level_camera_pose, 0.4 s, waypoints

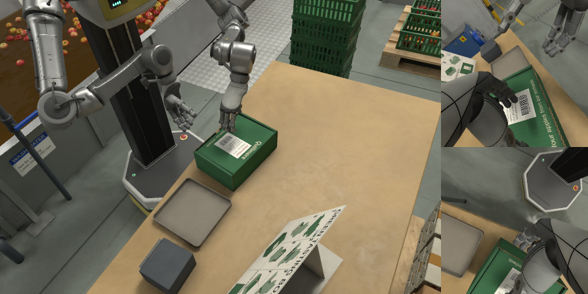R -189 807 834, 60 53 -60, -37 85 38, 96, tips 10 -5 134, 25 107 136, 6 107 135, -12 107 131. L -38 852 879, 7 99 11, 47 -13 88, 70, tips 12 -8 134, 25 -94 135, 7 -94 135, -11 -94 132. Base. Camera 1812, -7 75 66, 100 10 0
R453702459560553440463585538096t500500500i500500500m500500500r500500500 L490713470507599511547487588070t500500500i500500500m500500500r500500500 B500500500

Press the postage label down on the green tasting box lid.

R453702459560553440462585538096 L514702487498600494538506592071m500499500
